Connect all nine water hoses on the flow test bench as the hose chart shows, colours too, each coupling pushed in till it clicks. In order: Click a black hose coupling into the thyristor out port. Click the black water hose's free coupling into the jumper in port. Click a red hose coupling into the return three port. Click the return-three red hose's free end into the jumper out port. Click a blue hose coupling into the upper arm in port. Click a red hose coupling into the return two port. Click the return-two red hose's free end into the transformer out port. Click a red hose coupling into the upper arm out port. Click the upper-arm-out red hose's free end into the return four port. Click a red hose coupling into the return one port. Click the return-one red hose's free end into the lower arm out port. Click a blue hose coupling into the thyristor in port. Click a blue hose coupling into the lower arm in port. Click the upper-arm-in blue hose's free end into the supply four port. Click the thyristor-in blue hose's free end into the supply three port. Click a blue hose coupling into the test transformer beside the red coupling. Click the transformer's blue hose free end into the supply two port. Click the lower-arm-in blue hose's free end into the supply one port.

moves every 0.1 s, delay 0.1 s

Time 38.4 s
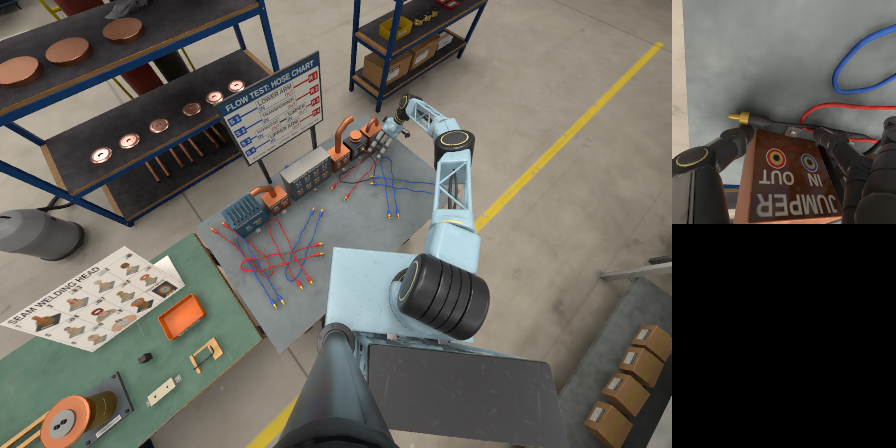C568 R568759484467594503454487412080t500448676i530625657m500551678r470625657e601650375 E505568

R518500476
R516500475
R515499475
R514500474
R514500474e530493483
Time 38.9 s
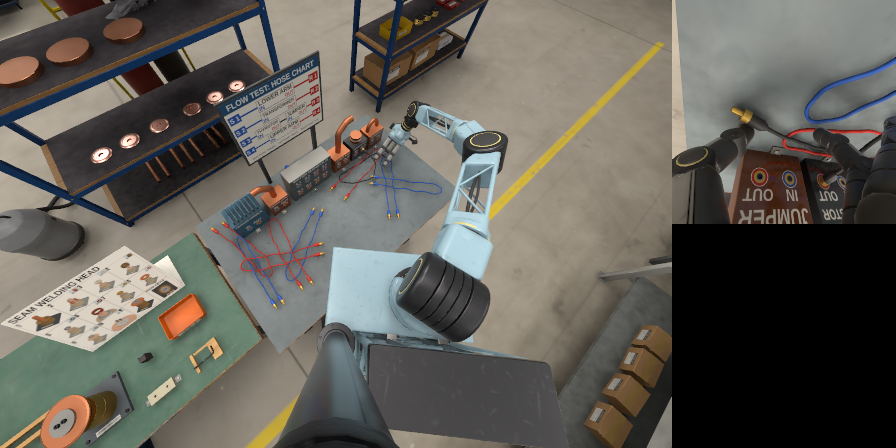C568 R575759473467594504454487412080t500447676i530625657m500551678r470625657e616645368 E505568

R512500474
R511500473
R510500473
R510500473
R508500475
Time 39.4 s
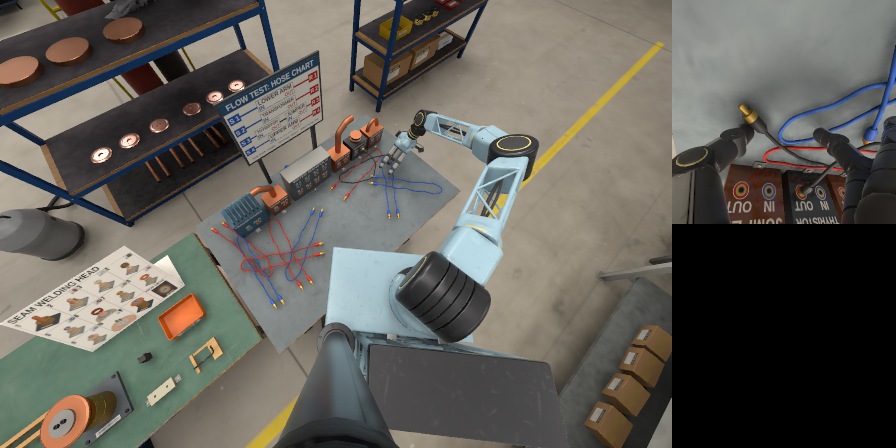C568 R581759459467594504454488412080t500447676i530625657m500551678r470625657e630639359 E505568

R507500479
R505500487
hold
hold
hold
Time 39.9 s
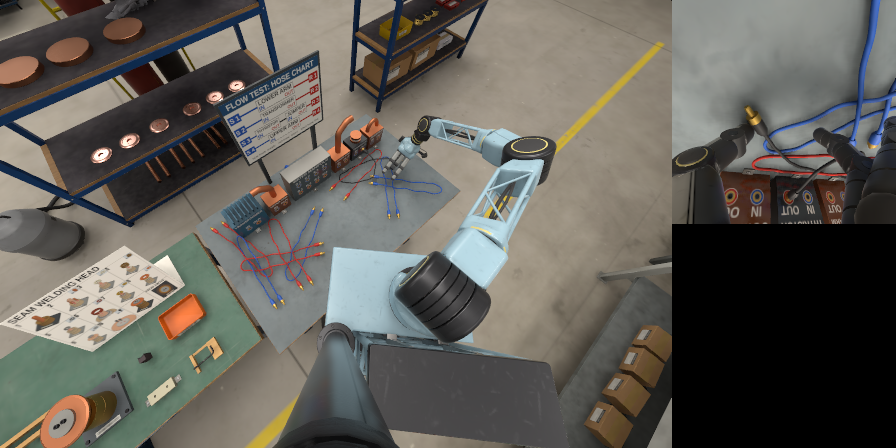C568 R583759452467594504454487412080t500447676i530625657m500551678r470625657e637635354 E505568

hold
hold
R499489500500501500500t500503500m500497500e503494498
R499479500500505499500t500507500m500494500e506484496
R500479500499515498500t500510500m500490500
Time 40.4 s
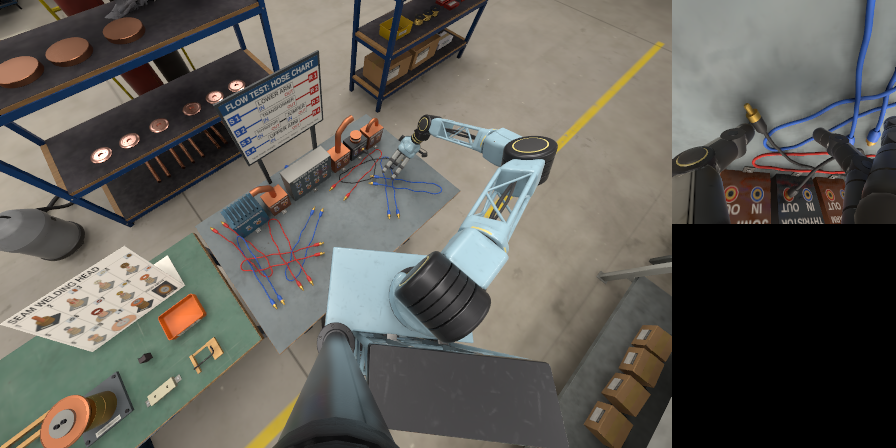C568 R583756452467594504453487413078t500448676i530625657m500549678r470625657e638635354 E505568

R499488499499525497500t500512500m500489500
R498494499498530497500t500512500m500489500
R498494499498530497500t500512500m500489500
R499494499498530497500t500512500m500488500e487464509
R499495499498530496500t500512500m500488500e478460514
